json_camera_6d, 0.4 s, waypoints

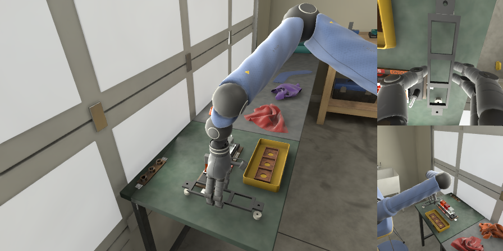R 109 231 802, 9 86 50, -44 49 -75, 53, tips 0 -38 176, 15 37 178, -15 37 178. Base. Camera 1465, -9 -86 -51
{"arm": {"position": [0.109, 0.231, 0.802], "rotation": [0.893, 0.155, -0.423, -0.442, 0.485, -0.755], "gripper": 0.053, "thumb": [0.000, -0.038, 0.176], "index": [0.015, 0.037, 0.178], "middle": [-0.015, 0.037, 0.178]}, "base": [0.000, 0.000, 0.000]}

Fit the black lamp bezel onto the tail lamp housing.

{"arm": {"position": [0.111, 0.137, 0.821], "rotation": [0.995, -0.096, -0.020, 0.032, 0.507, -0.861], "gripper": 0.038, "thumb": [0.000, -0.023, 0.173], "index": [0.015, 0.026, 0.175], "middle": [-0.015, 0.025, 0.175]}, "base": [0.000, 0.000, 0.000]}
